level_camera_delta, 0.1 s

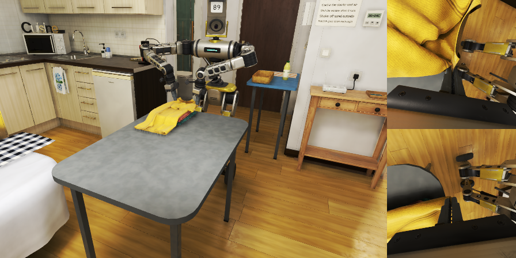R -115 482 1579, 24 96 11, 39 -20 90, 4. L 36 484 1501, -9 97 23, 41 -17 89, 4. Base. Camera 545, 1 41 91, 100 -2 0

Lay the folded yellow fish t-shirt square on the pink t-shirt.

R500502501490501504502 L500502501488499505501
